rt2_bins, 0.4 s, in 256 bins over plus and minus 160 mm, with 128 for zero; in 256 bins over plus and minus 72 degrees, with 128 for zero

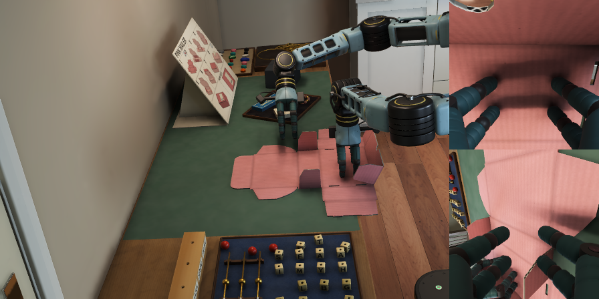R 600 -125 866, 1 74 -67, -1 -67 -74, 29, tips 18 -23 131, 19 23 131, -19 22 131, -19 -22 131. L 442 14 817, 0 1 -100, 3 100 1, 55, tips 18 36 131, 19 -36 131, -19 -36 131, -19 35 131. Base. Camera 586 1425 1640, 12 -88 -46, -99 -7 -11

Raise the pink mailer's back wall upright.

0 119 146 123 143 123 127 204 128 128 129 128 128 128 128 127 128 128 128 128 128 128 128 128 128 128 114 129 127 129 128 129 128 128 128 128 128 128 128 128 128 128
